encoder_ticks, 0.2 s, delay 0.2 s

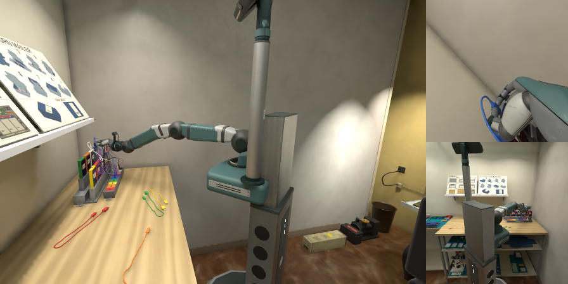R joints -11 79 37 -23 87, 944 214 214, 66 75 -8, 75 -66 1, 1, tips 20 36 106, 19 58 108, 6 45 63. Torso joints 650. Base. Camera -320 871 501, 52 -83 -20, -84 -53 3
1919,2952,2465,1792,3036,1,20,36,106,19,58,108,6,45,63,650,0,0,2048

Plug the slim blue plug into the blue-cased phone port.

1918,2936,2469,1828,2960,0,18,44,102,20,50,104,6,45,63,650,0,0,2048
